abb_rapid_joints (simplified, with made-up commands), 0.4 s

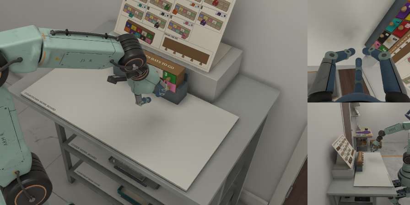R joints 20 -19 119 22 45 -36, 410 -76 953, 45 5 -89, 89 8 45, 23, tips 0 -19 146, 17 10 147, -17 10 147. Torso joints 60. Base. Camera -250 -589 1732, 57 43 -70, 63 -78 3
MoveAbsJ [19.6,-18.9,118.8,21.8,44.5,-36.0], v10, fine, tool0;
g_MoveTo 22.6;
Set_thumb [0.0,-18.9,146.1];
Set_index [17.1,9.5,146.9];
Set_middle [-16.9,9.7,146.8];
Set_torso [60.1];
Set_base [0.0,0.0,0.0];

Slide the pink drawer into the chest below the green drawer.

Stop;
